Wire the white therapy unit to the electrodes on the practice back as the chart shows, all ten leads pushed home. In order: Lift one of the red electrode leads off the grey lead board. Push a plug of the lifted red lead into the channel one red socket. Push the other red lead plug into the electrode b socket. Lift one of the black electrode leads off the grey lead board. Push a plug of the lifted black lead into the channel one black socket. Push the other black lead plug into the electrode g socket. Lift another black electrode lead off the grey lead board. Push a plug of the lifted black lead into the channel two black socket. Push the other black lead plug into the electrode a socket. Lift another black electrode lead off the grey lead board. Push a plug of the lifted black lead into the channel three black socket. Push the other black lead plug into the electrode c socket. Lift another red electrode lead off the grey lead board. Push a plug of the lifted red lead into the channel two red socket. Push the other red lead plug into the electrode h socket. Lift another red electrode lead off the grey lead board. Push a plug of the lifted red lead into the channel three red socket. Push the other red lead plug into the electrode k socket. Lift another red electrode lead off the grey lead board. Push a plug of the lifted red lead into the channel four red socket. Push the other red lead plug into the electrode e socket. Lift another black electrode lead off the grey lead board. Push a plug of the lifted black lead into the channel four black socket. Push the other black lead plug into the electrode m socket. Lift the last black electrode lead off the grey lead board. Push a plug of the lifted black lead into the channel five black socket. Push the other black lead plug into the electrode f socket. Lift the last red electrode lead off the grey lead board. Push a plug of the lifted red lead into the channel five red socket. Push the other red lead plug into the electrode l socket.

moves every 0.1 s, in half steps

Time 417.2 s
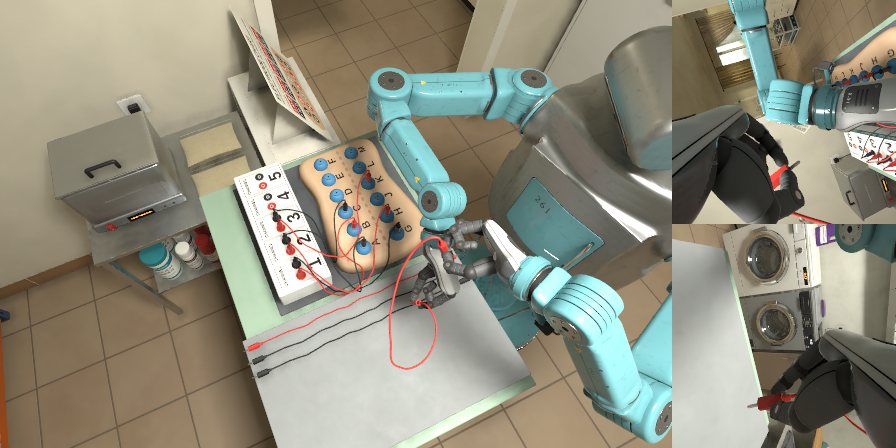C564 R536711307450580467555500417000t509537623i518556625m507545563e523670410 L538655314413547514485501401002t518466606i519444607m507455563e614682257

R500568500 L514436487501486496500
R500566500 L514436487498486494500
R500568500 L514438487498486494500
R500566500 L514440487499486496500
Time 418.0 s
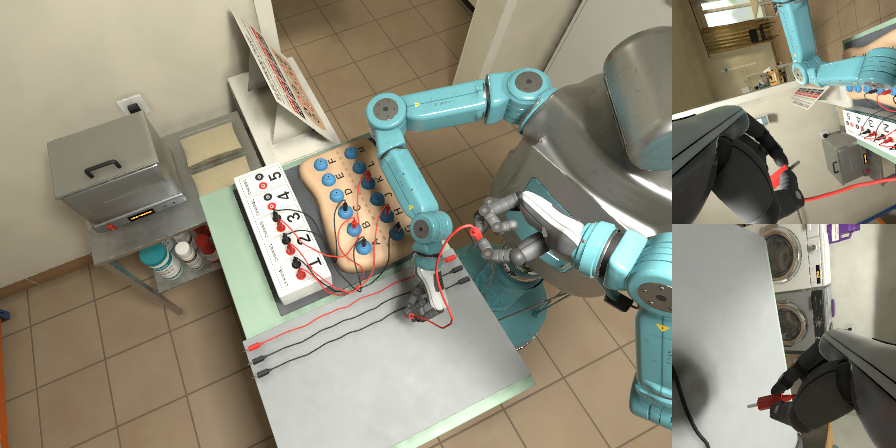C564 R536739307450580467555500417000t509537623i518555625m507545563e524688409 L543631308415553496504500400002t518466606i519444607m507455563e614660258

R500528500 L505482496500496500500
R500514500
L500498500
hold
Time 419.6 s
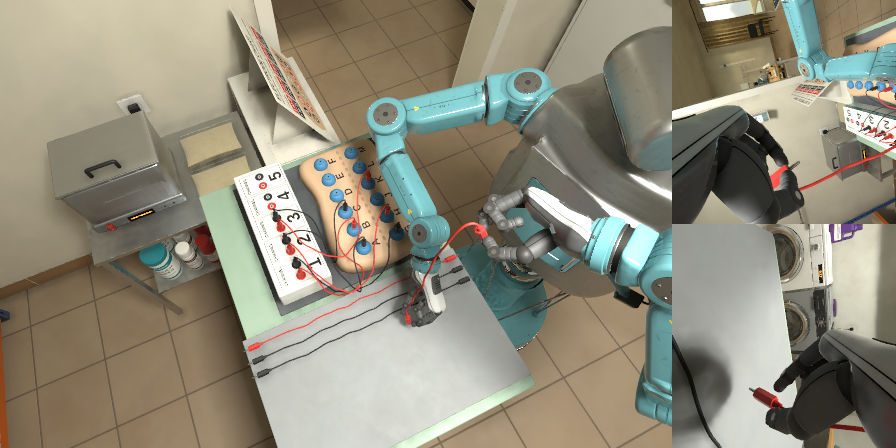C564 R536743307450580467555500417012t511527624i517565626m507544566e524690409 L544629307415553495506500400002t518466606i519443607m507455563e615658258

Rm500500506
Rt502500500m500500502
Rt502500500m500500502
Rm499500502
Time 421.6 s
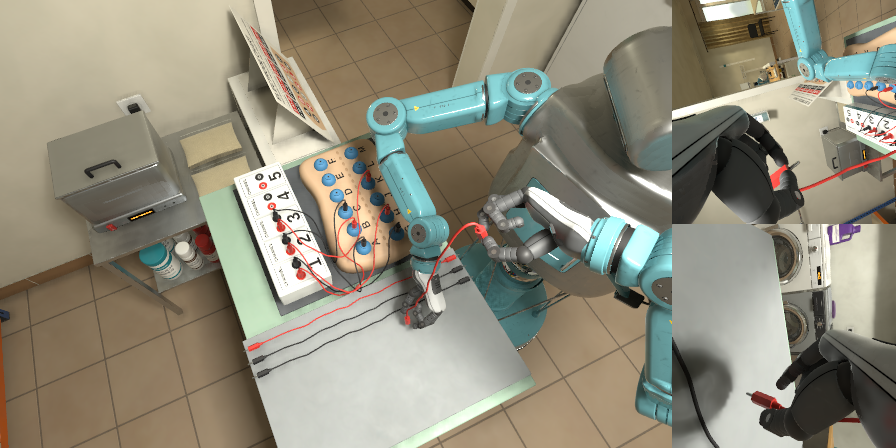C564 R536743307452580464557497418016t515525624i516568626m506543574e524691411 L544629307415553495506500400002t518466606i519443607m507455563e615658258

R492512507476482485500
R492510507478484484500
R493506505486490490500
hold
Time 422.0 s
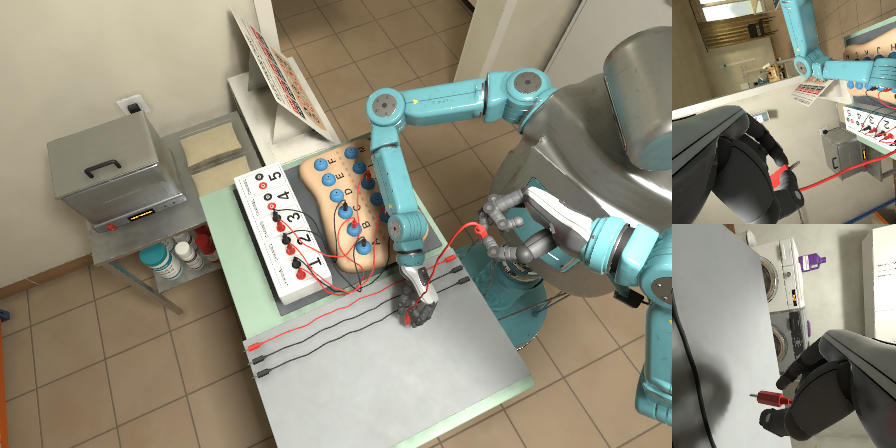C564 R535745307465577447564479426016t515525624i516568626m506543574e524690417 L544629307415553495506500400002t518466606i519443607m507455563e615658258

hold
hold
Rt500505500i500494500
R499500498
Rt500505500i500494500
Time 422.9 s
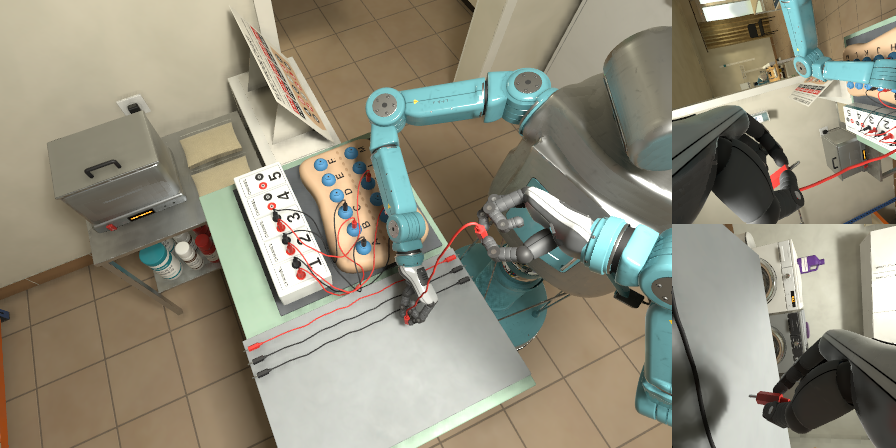C564 R535745307465577447565479427003t515533625i516558626m506543574e524690417 L544629307415553495506500400002t518466606i519443607m507455563e615658258

Rt500503499i501495499
Rt501509497i502489496m500500498
Rt501513495i503484494m500500497
Rt501514495
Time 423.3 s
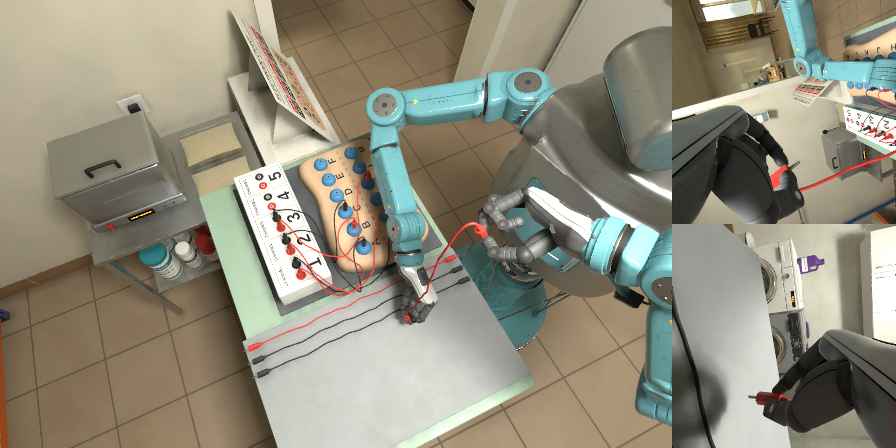C564 R535745307465577447565479427001t515534624i516556625m506544573e524690417 L544629307415553495506500400002t518466606i519443607m507455563e615658258

R499490504t502520492i503481491m500500497
R498474507t502520492i503480491m500500497
R494452513t503521492i504479491m500500497e494450513 L500504500
R489436518m500500497e493430517 L499510503500502500500
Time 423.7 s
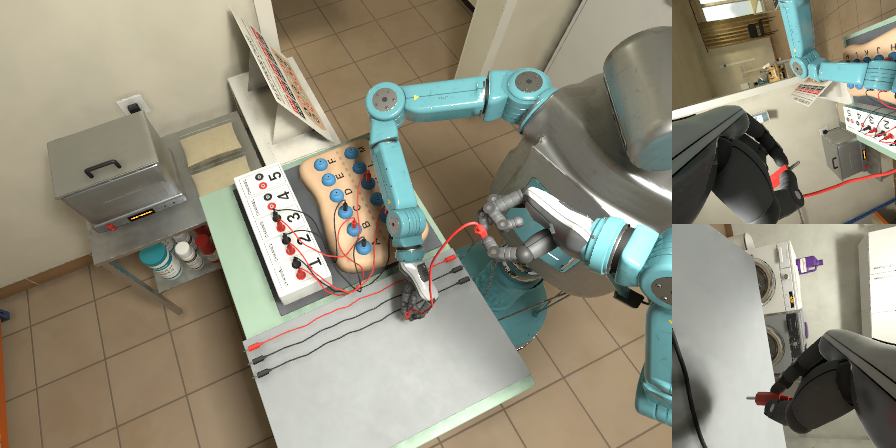C564 R534739309465577447565479427000t515535624i519556625m506544569e523685418 L544629307415553495506500400002t518466606i519443607m507455563e615658258

R479432526e498422524 L495520504500504500500
R468440535502502499500m500500497e503418533 L492530507501508502500
R449454547504506501500e509424537 L491540510499510504500
R433468557505508502500e512460553 L489548510501512504500
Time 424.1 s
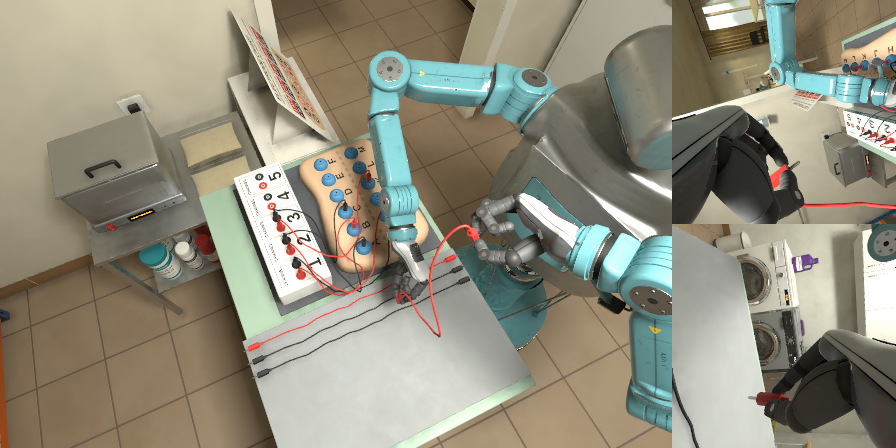C564 R527727316463578449563480425000t515535624i516556625m506544566e524668425 L542635309414552499501500400002t518466606i519443607m507455563e614664257

R424476562505508502500m500500497e514500565 L487554511501512504500
R421482565504508501500e516520564 L486558513501514504500
R419482566504508501500 L486558513499514504500
R421482565505510502500m500501499 L488558513499514504500
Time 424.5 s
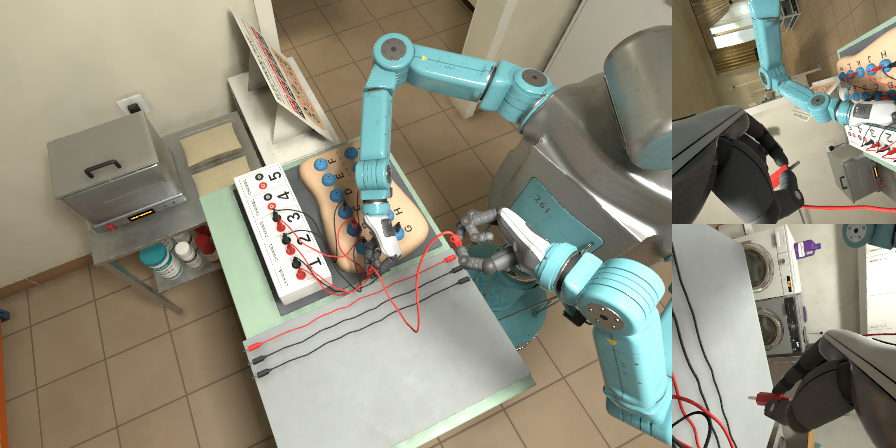C564 R511722330459579454559483421000t515535624i516556625m506544563e527670439 L539647312413549508491501400002t518466606i519443607m507455563e614675257

R419482566505510502500 L488560513501514504500
R417482567505510502500 L486560513501514504500
R419482566505508502500 L486560513499514504500
R419482566505510502500e508498518 L486558513499514504500
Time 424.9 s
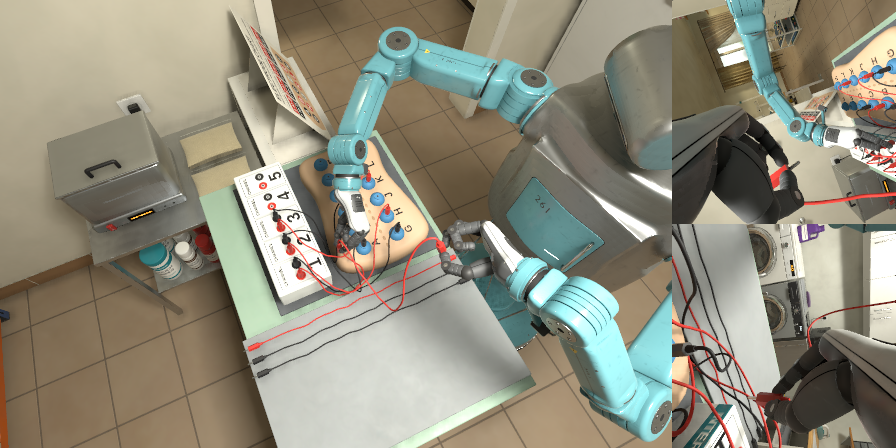C564 R493718345455580459553487416000t515535624i516556625m506545563e531673447 L537660315413546517481501402002t518466606i519443607m507455563e613686258

R419480564505510502500e506490513 L486558513501514504500
R419480564506510504500 L485560512501514504500
R419482566506510504500 L488558513499512504500
R419484566505510502500 L488558513499512504500
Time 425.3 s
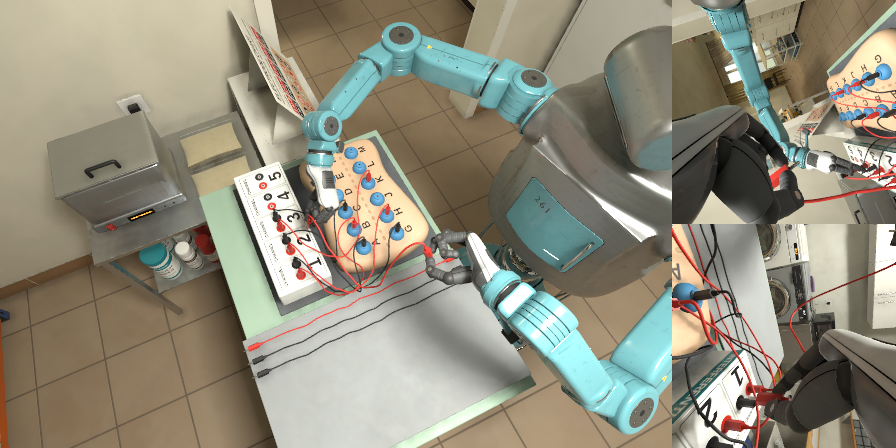C564 R476714359451580465548491413000t515535624i516556625m506545563e532672449 L534672318414543526471500404002t518466606i519443607m507455563e614696261

R419486566505508502500 L486558513501514504500
R420494564505508502500 L485560512501514504500
R426506562 L486560513499514504500
R431520558503504501500e488506472 L486560513499514504500
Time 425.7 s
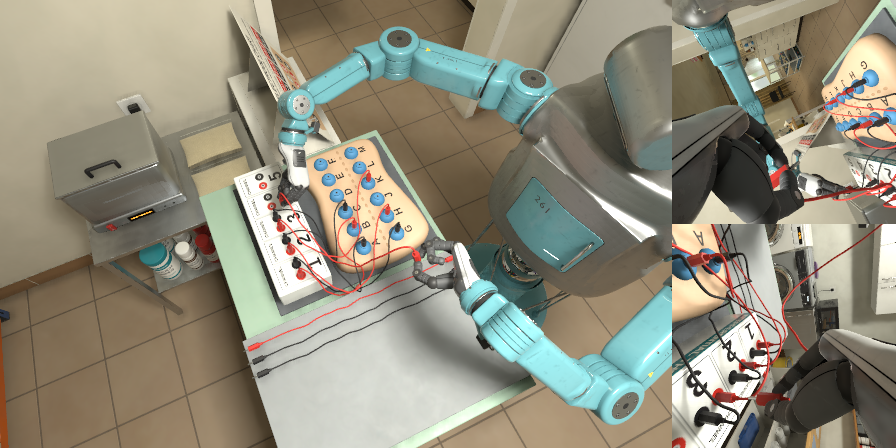C564 R459713373448580470544494410000t515535624i516556625m506545563e530673446 L531685321415540535462500408002t518466606i519443607m507455563e614704264

R443536549e488510470 L486556513501512504500
R456544537 L487550511501512504500
R474550522 L491542510499510503500
R489548510 L492534507499508503500
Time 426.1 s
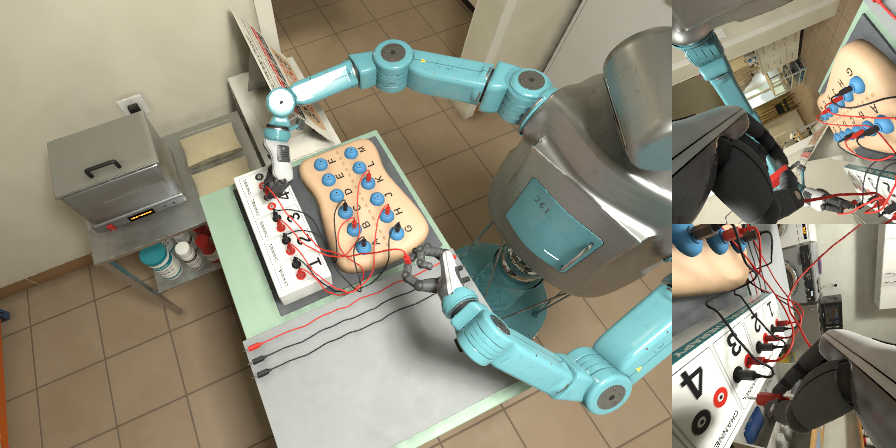C564 R450722381448580471543495410000t515535624i516556625m506545563e527677439 L528696324418538543454499411002t518466606i519443607m507455563e614709268

R497536503 L495524504
R498522501 L497516503500502500500
R500510500 L499508503500502500500
R500504500
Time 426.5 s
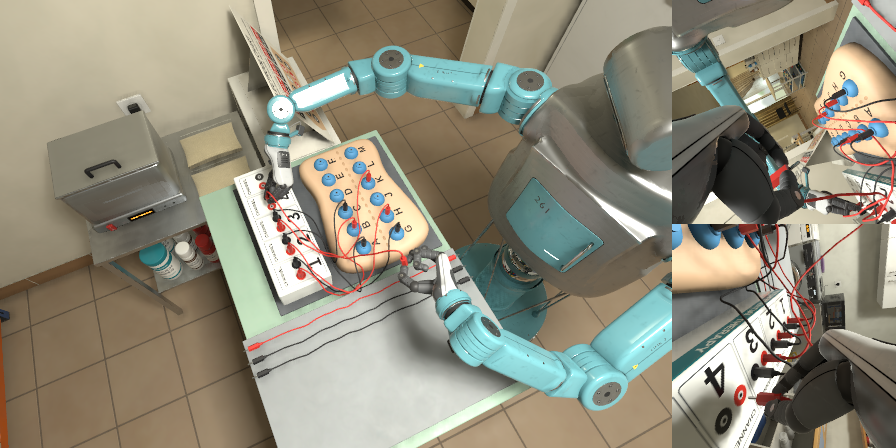C564 R449727382448580471543495410000t515535624i516556625m506545563e527679438 L527699325419537545451498413002t518466606i519443607m507455563e613711270

hold
hold
R502506499495500498500t504521492
R503510501492500496500
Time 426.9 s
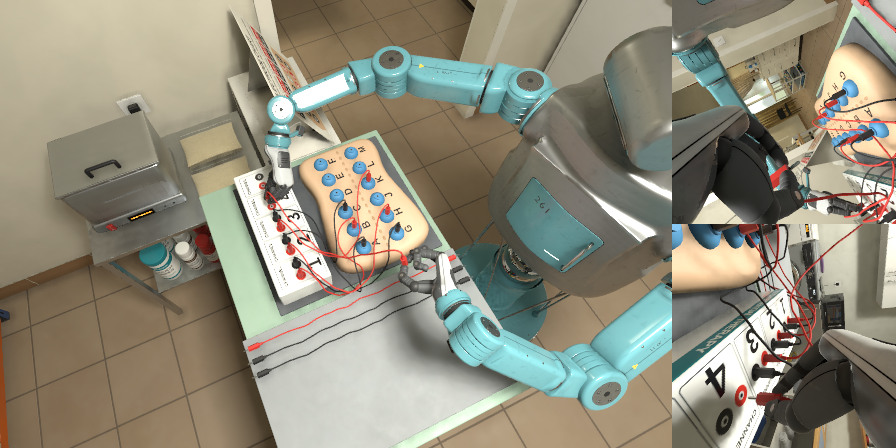C564 R449728382448580470542494410000t515535624i516556625m506545563e527680438 L527699325419537545451498413002t518466606i519443607m507455563e613711270

R501510502
R500510500
R499508498
R500508500
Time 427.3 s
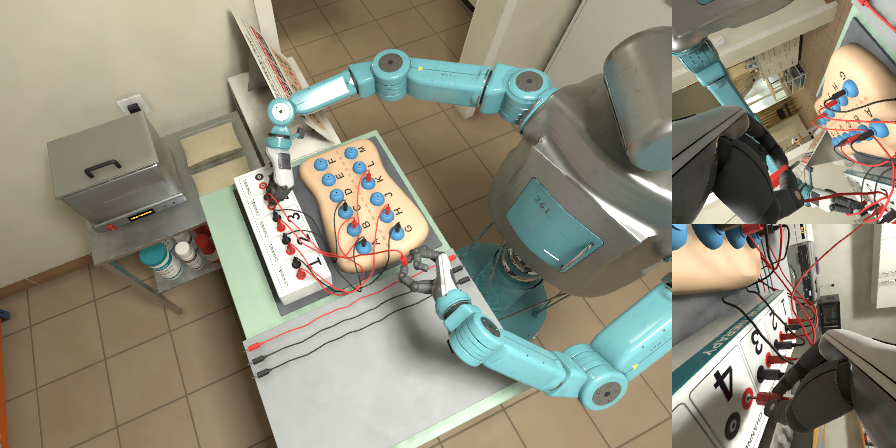C564 R449730382449580468542491410000t515535624i516556625m506545563e527681438 L527699325419537545451498413002t518466606i519443607m507455563e613711270

hold
hold
hold
R500508500497500499500t506528488i506472486
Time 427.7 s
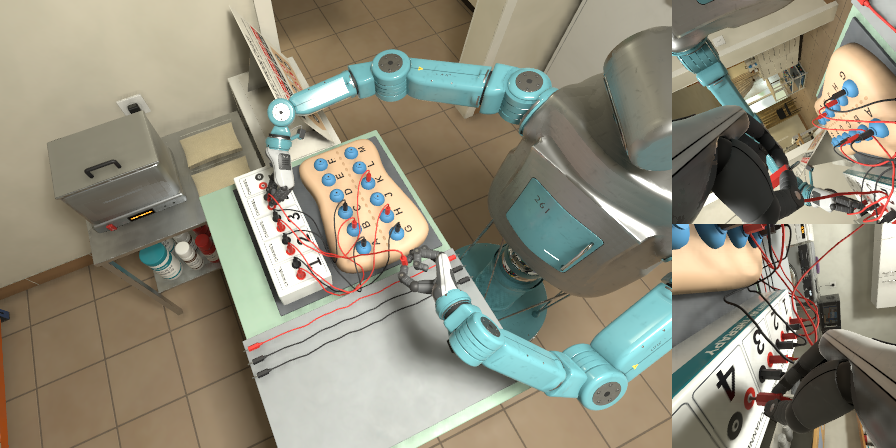C564 R450730382449580468542492410000t515535624i516556625m506545563e527682438 L527699325419537545451498413002t518466606i519443607m507455563e613711270

R498516501t506530486i506471484
R498522501499500498500i506470484e499520490
R498522501e499520490
R499524503
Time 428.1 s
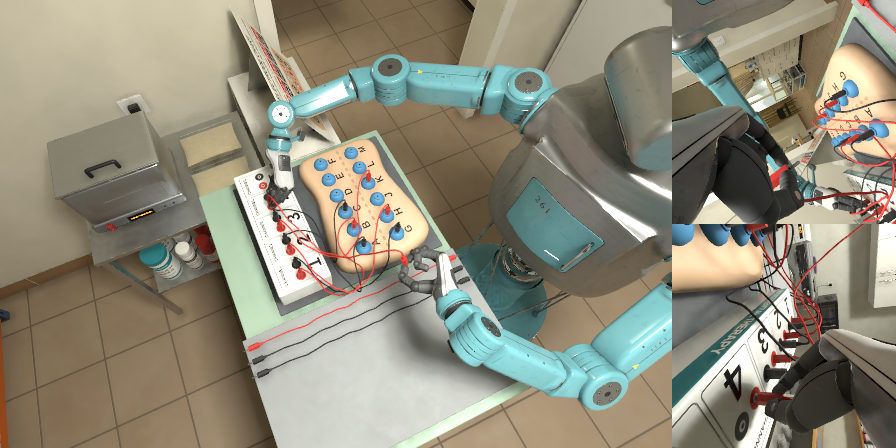C564 R449732382449580467542490410000t515536624i516556625m506545563e527684437 L528699325419537545451498413002t518466606i519443607m507455563e613711270

R499526503
R499522503
R499518503
R500512500
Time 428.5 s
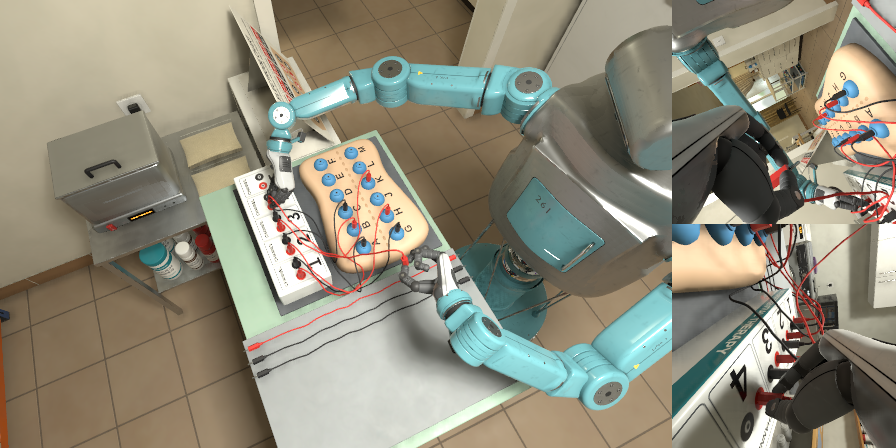C564 R449734382449579467542490410000t514536623i516556625m506545563e527685436 L528699325419537545451498413002t518466606i519443607m507455563e614711270

R499506498
R499504498
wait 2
Rt503516495i502484494
Rt499500500i500499500
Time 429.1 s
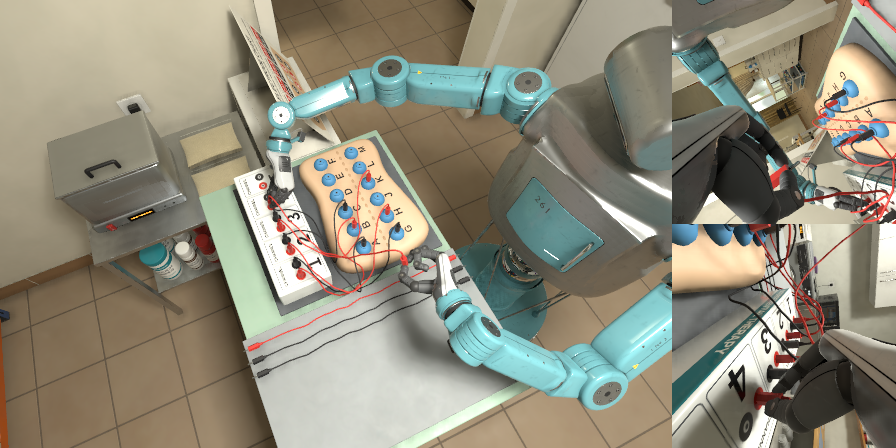C564 R449733382449580467542490410000t515536624i516556625m506545563e527685436 L527699325419537545451498413002t518466606i519443607m507455563e613711270

Rt500499500i500501500
Rt500499500i500501500
Rt501498499i500502499
Rt501498500i500502500
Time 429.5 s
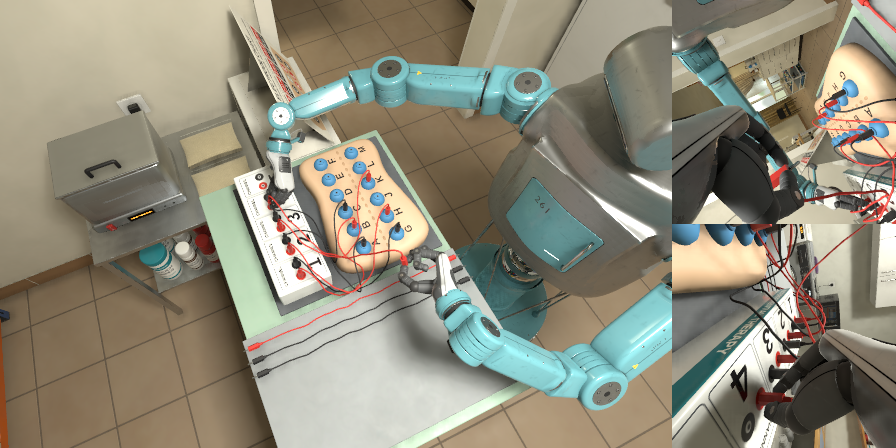C564 R449734382450580468542490410004t514533624i516558626m506545563e527685436 L527699325419537545451498413002t518466606i519443607m507455563e613711270

Rt501492500i500510499m500498503
Rt500492501i499509500m500497505
Rt500495501m500499507
Rm500500504
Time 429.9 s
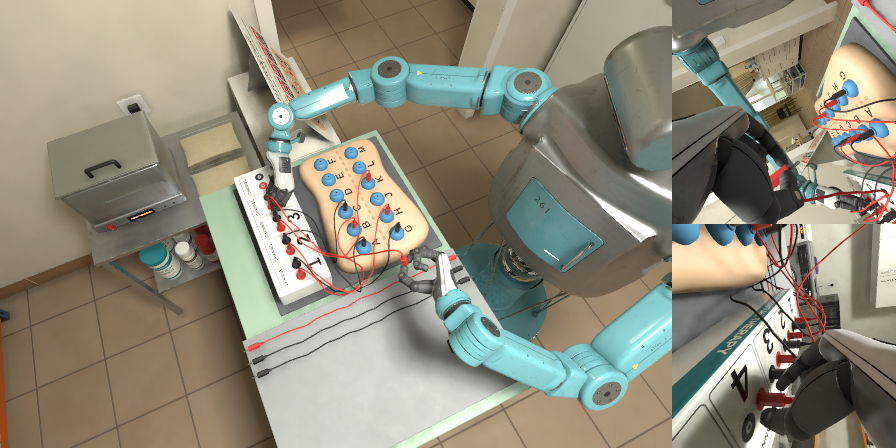C564 R449734382450580468542490410014t515526624i515567625m506542568e527685436 L527699325419537545451498413002t518466606i519443607m507455563e613710270

R500496500m500500503
R503490501m500500502
R505480502i500499500m500500502
R506468504m500500502
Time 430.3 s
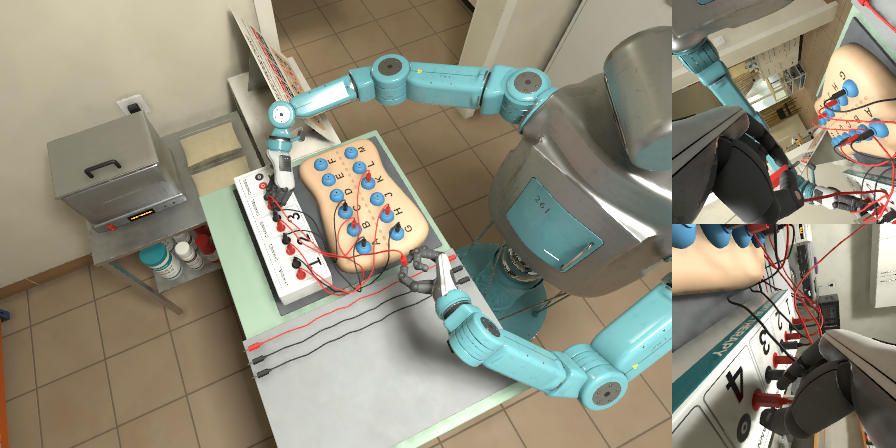C564 R450732382450580468542490410014t515526625i515568625m506543571e528684438 L527699325419537545451498413002t518466606i519443607m507455563e613711270

R508450506m500500502
R511434509m500500502
R517420507
R523414500499502498500m500501502
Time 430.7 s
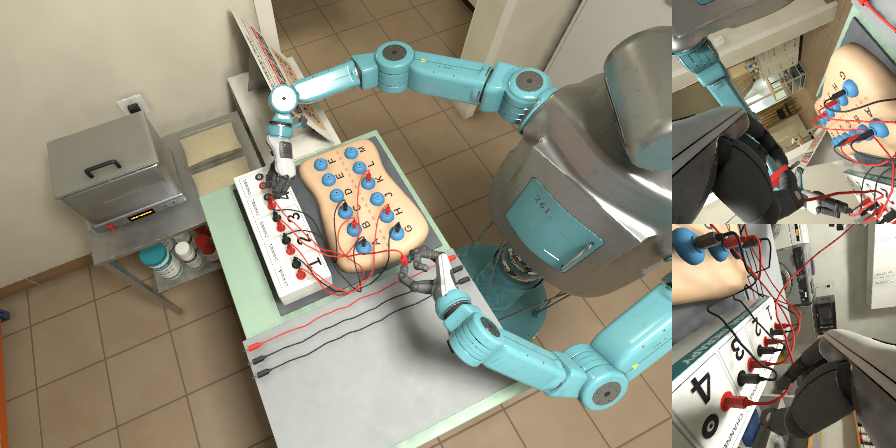C564 R452719384450580468542490410014t515526625i515567625m507542573e529679444 L527699325419537545451498413002t518466606i519443607m507455563e613711270

R538420487499504496500
R555434470501508496500e521470542
R569446455500510494500e525474542
R580454445500512494500e520480533
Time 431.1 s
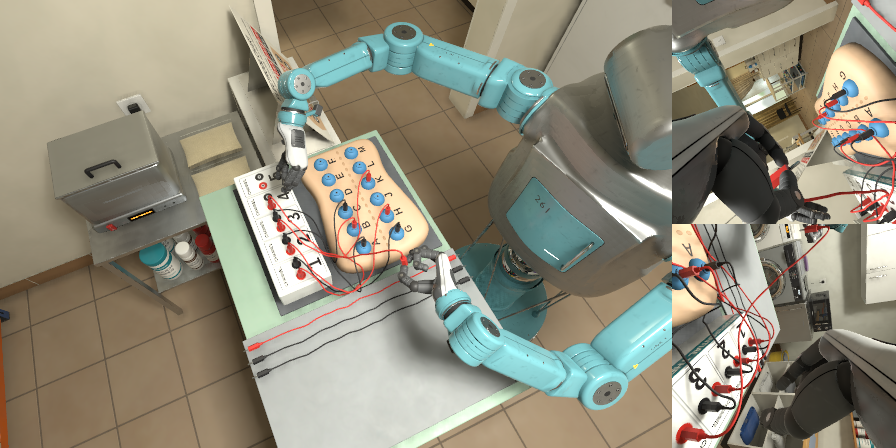C564 R463704378450582471537489408014t515526625i515567625m507543574e534673452 L527699325419537545451498413002t518466606i519443607m507455563e614710270

R585460439499512492500e517486526
R586460436497512492500e512486517
R587458438497512492500e504484505
R587458438499512492500e499482496
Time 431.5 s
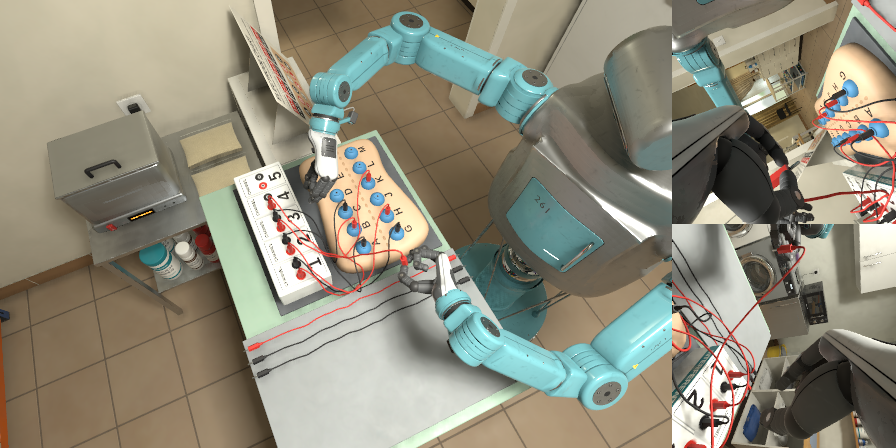C564 R481695365451584475527487405014t515526625i515567625m507543574e537669456 L527699325419537545451498413002t518466606i519443607m507455563e613711270

R585460439499512492500e492478488
R584460437499512492500
R587460438499514490500
R587458438499514490500
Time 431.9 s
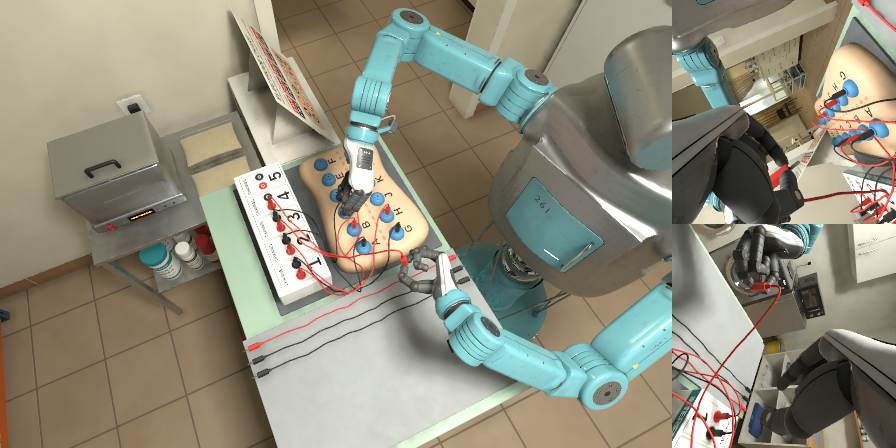C564 R500687352454586479517486402014t515526625i515567625m507543574e534664452 L527699325419537545451498413002t518466606i519443607m507455563e613710270

R585458439499514492500
R585460439499512492500e484454446
R585460439499512492500e487446437
R585458439499514492500
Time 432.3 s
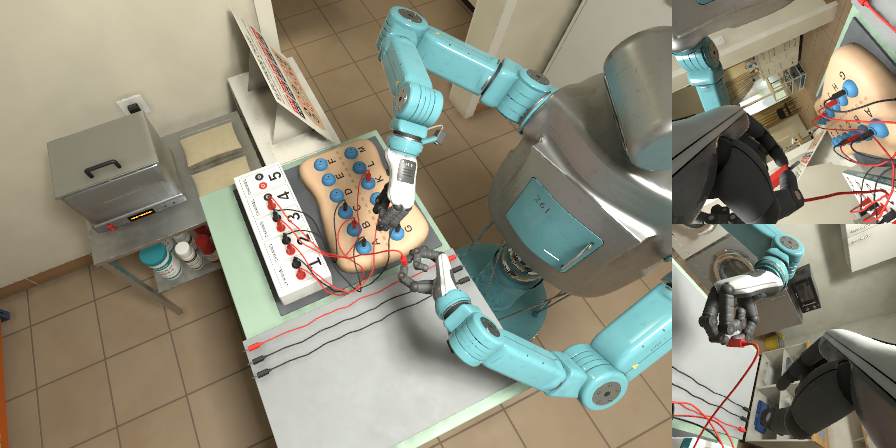C564 R518678339457589484507485401014t515526625i515567625m507543574e531655440 L527699325419537545451498413002t518466606i519443607m507455563e613711270

R577466442499512492500
R565484448500510494500
R541506460499508496500
R515532476
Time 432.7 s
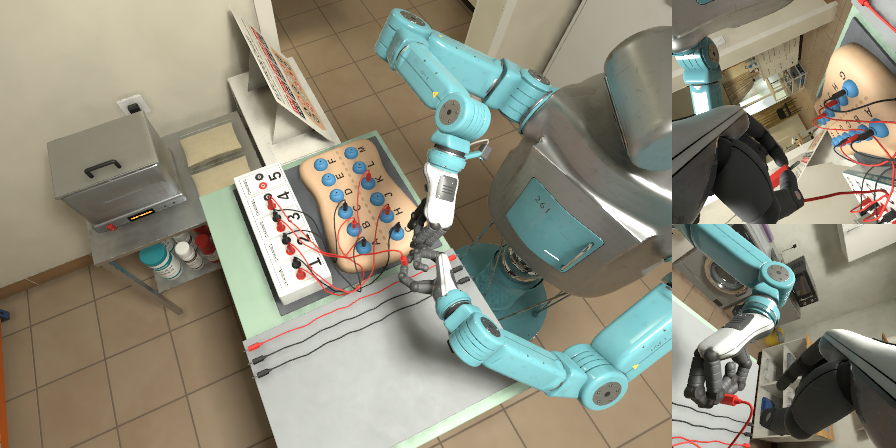C564 R531674328459590487498485401014t515526625i515567625m507543574e529647426 L527699325419537545451498413002t518466606i519443607m507455563e613710270

R496544489
R492538494499500498500
R495524498e499504503
R497510499e501500502
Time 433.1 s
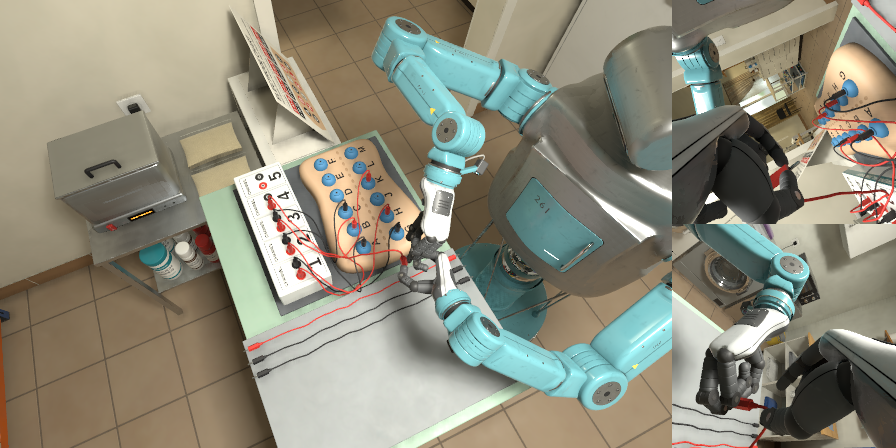C564 R531682326460591487498485401014t515526625i515567625m507543574e528650425 L527699325419537545451498413002t518466606i519443607m507455563e614710270

Re501500502
hold
hold
R499514496503500501500
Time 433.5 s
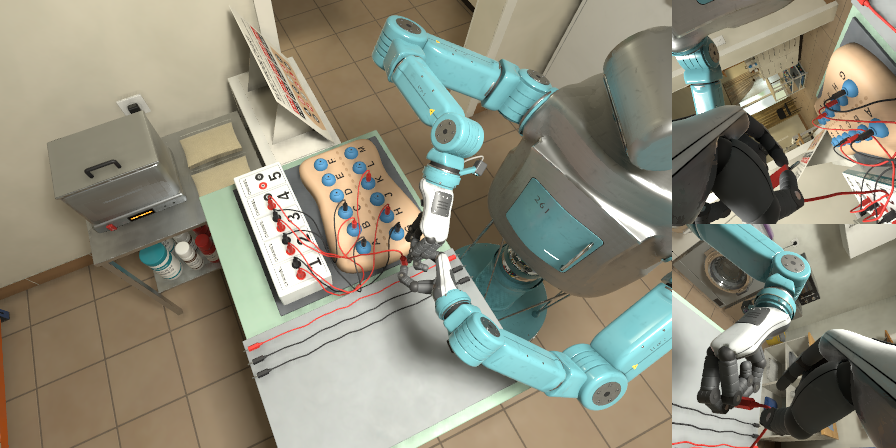C564 R530682326460591487498484401014t515526625i515567625m507543574e528650426 L527699325419537545451498413002t518466606i519443607m507455563e613711270

R496528495
R494538494503500501500
R492540494
R492536496
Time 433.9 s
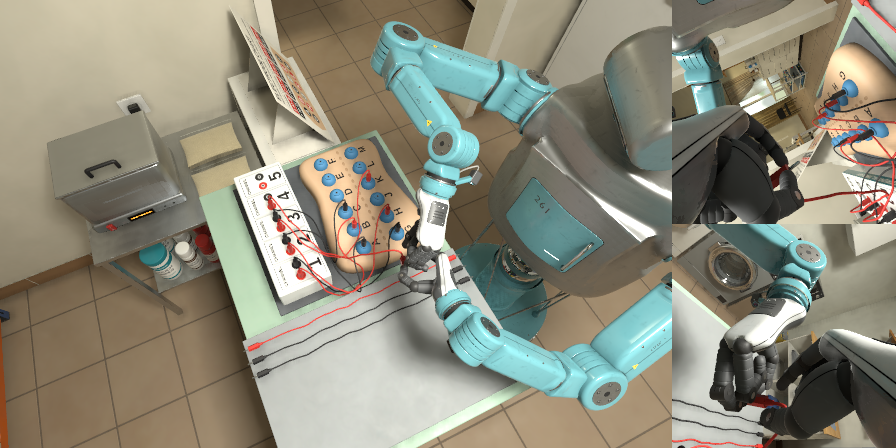C564 R529689325460591488498486401014t515526625i515567625m507543574e527653424 L527699325419537545451498413002t518466606i519443607m507455563e613711270

R495528498
R497516497
hold
R500500500
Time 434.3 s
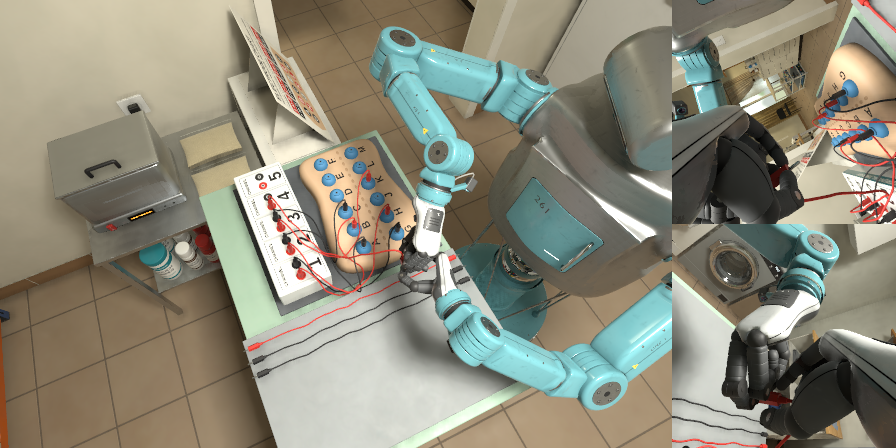C564 R528693325460591488498486401014t515526625i515567625m507543574e526655424 L527699325419537545451498413002t518466606i519443607m507455563e613711270

hold
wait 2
R500500500500502500500t500506500i500495500
hold
Rt500506500i500495500
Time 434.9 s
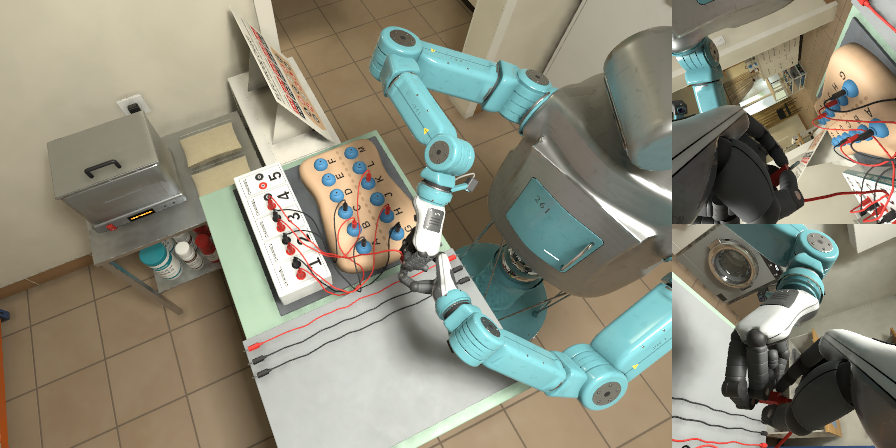C564 R528693325459591489497486401008t515530625i515563626m507543574e526655424 L527699325419537545451498413002t518466606i519443607m507455563e613711270

Rt500506500i500495500
Rt500506500i501495500
Rt500506500i501495500
Rt500506500
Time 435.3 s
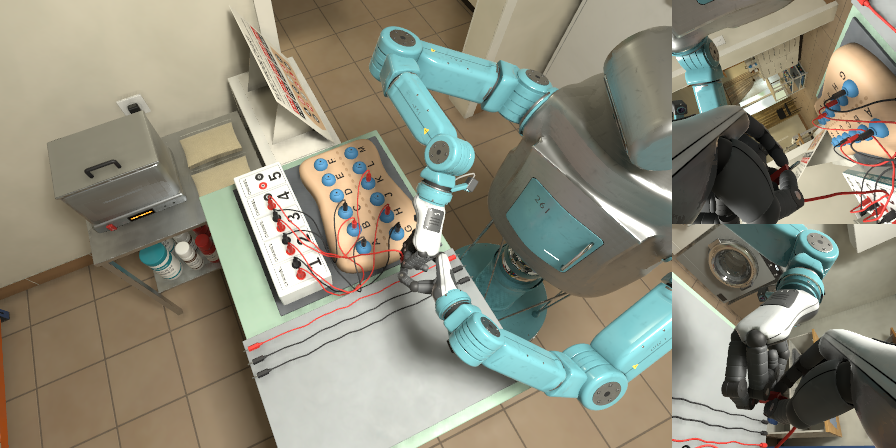C564 R528693325459591489497486401001t515535625i516560626m507543574e526655423 L527699325419537545451498413002t518466606i519443607m507455563e613711270

Rt501506498i501494498m500500499
Rt501512495i502487495m500500497
Rt502517493i503482493
Rm500500497
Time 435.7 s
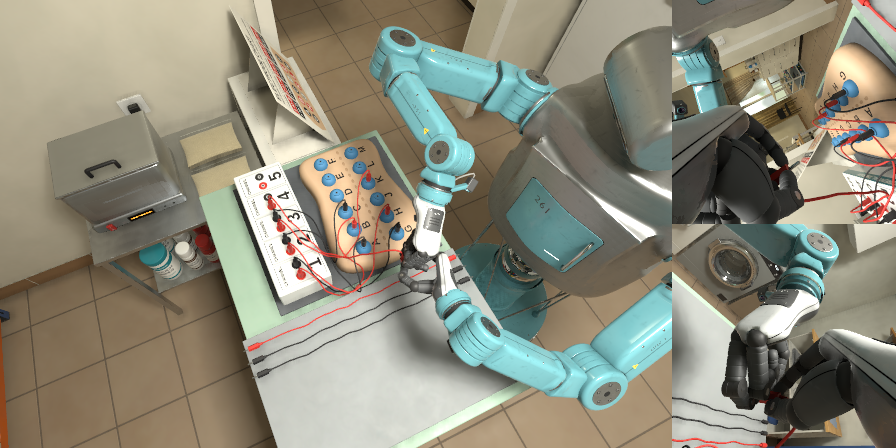C564 R528693325459591489497486401000t515537624i516558625m507543572e526655423 L527699325419537545451498413002t518466606i519443607m507455563e613711270

Rt502518494m500500497
Rt502520492i503481492m500500497 Lt500491495i502509495
Rt502522491i503479491m500500497 Lt500497499i501503499
Rm500500497 Lt500501500i500499500
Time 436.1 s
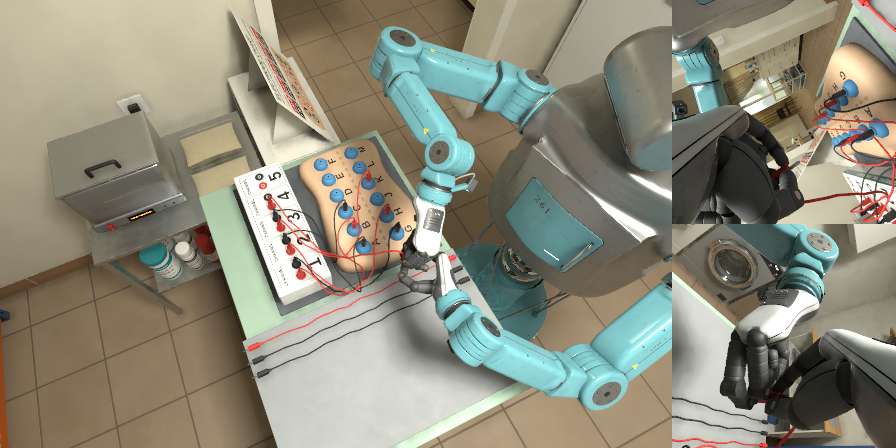C564 R528693325459591489497486401000t515537624i518558626m507544568e526655424 L527699325419537545451498413002t518466606i519443608m507455563e613711270

Rm500500497 Lt500502500
Rt503521491i502478490m500500497 Lt500503500i499498499
Lt500504501i500498500
Rm500501498 Lt500506501i499493500m500501502
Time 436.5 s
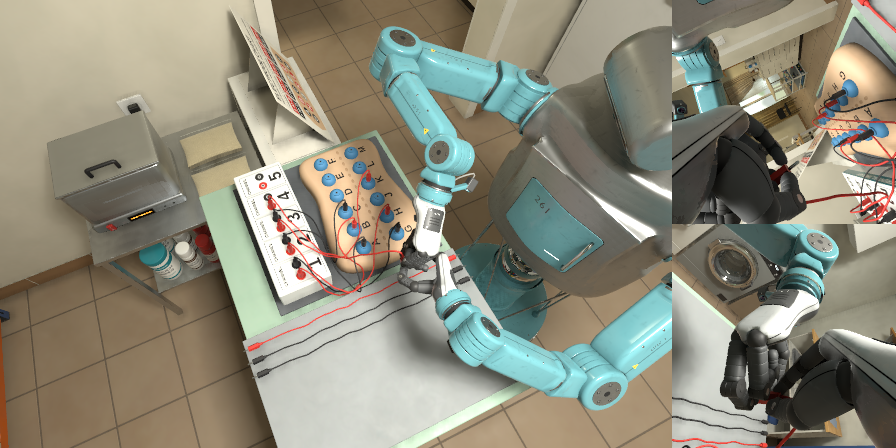C564 R528693325459591489497486401000t514537624i516558625m507544565e526655424 L527699325419537545451498413006t518469607i519441607m507455563e613711270

Lt499510500i498488500m500501505
Lt498514501i498484500m500500506
Lt496514506i497483506m500500506
Lt497516513i498482514m500500506
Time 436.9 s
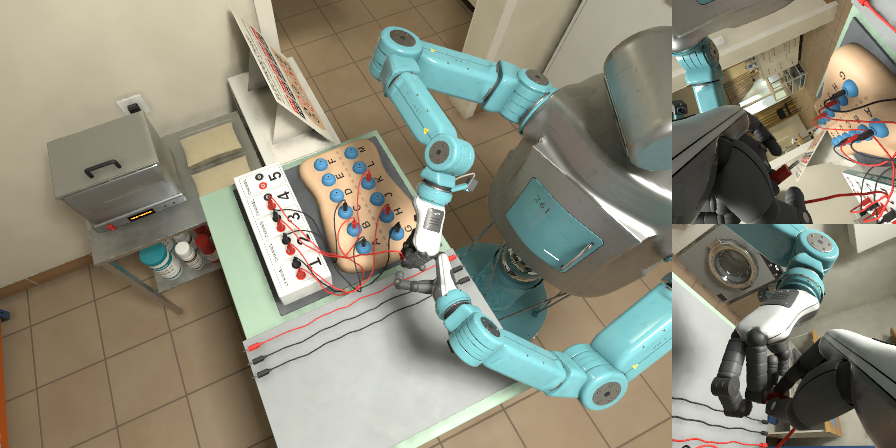C564 R528693325459591489497486401000t515537624i516558625m507545564e526655424 L527699325419537545451498413030t516484610i516422611m507456569e613711270

Lt499515515i499487516m500501505
Lt503512512
Lt502505505i501496505
Li500497502m500500501
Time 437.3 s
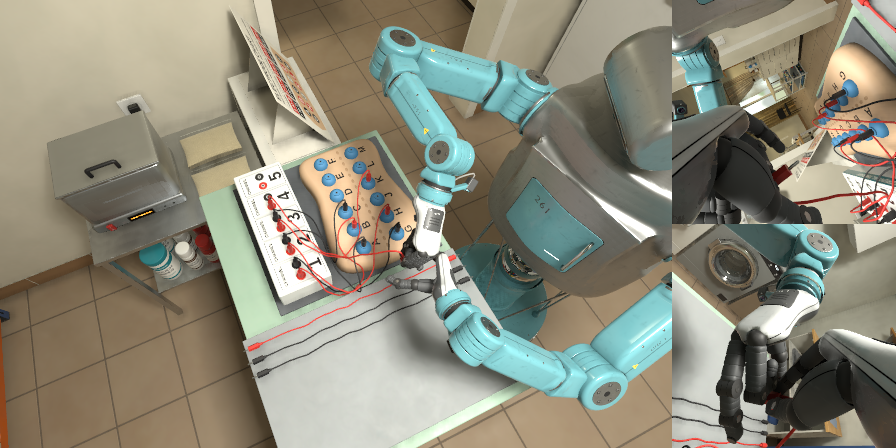C564 R528693325459591489497486401000t515537624i516558625m507545564e526655423 L527699325419537545451498413049t517497624i515410625m507456574e613711270

Lt500501501
Lt500501500
L507498495t499501500
L514494491e512498485
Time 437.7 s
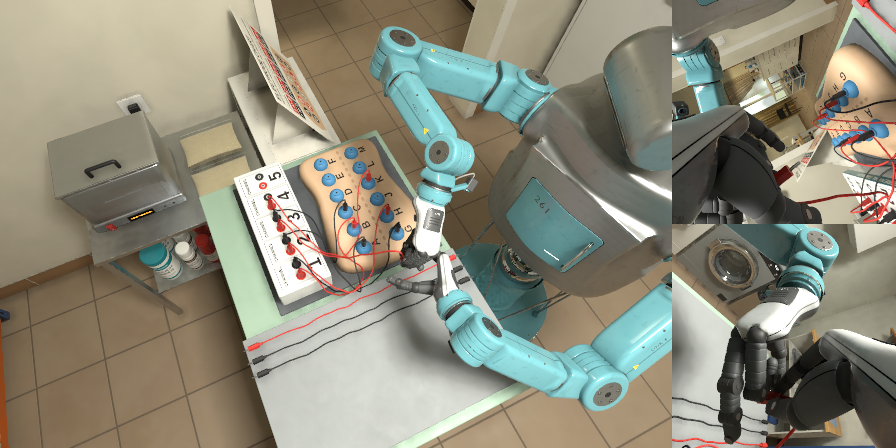C564 R528693325459591489497486401000t515537624i516558625m507545564e526655423 L528699325419537545451498413050t516497624i515408626m507456574e614711270

R496498508 L526488485
R493496515 L538484481t499500500
R485492531t505522492i504479491m500501499 L543490483500496494500
R478492546501498502500 L541500490500492487500
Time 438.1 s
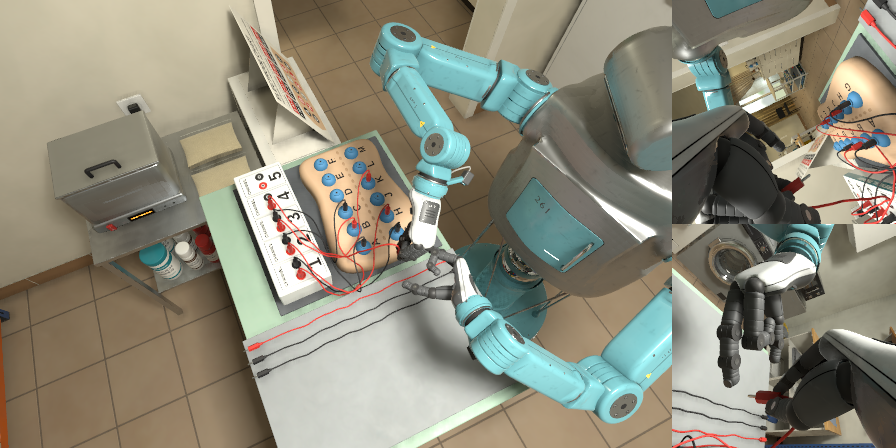C564 R526692329459591489497486401000t515537624i516558625m507545563e527655428 L536697321419539543453500412050t515497624i515408626m507456574e619711264

R470498561501492504500e517512573 L540512499501486478500
R465508571501486504500 L538524506501482472500
R460518581500480506500 L537528508500480468500
R458526587501476508500 L536530511498480469500
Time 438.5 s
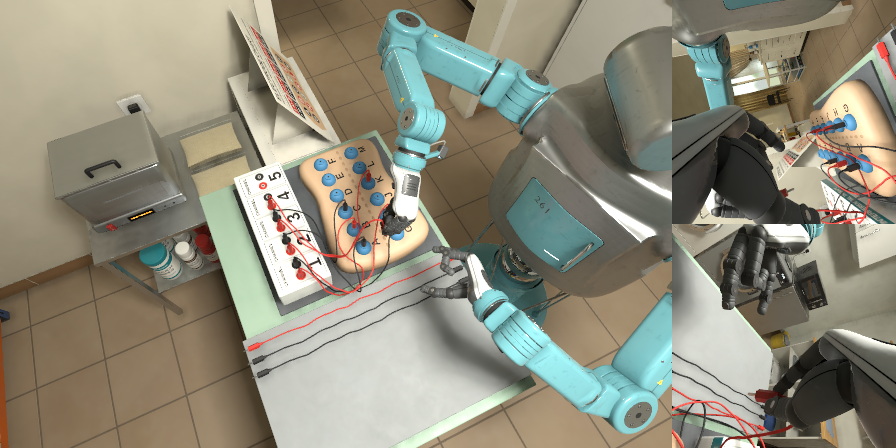C564 R518694345457589484509486401000t516537624i516558625m507546563e532661445 L544702321423556532466508406050t515497624i515408626m507456574e625712260

R457530589501476510500 L535532509498480469500
R455530590502474512500 L535532509499480466500
R455530590502474512500 L535532509499480466500
R456530592501474510500 L535532509500480468500
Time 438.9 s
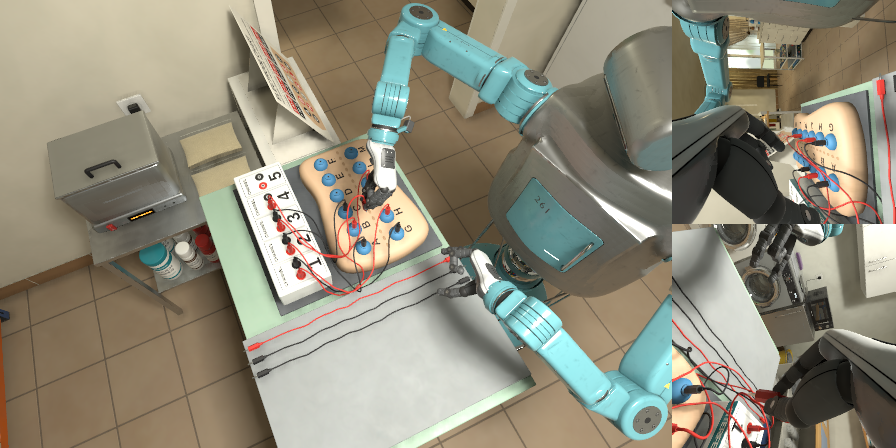C564 R509700364454585476528488405000t516537624i516558625m507546563e543670463 L552710323434573520484512402050t515497624i515408626m507456574e628712258

R456530592501474510500 L535532509500478468500
R455530590502474512500 L533532510500478468500
R455530590502472512500 L533532510499480466500
R455532590501474510500 L535532509499480466500
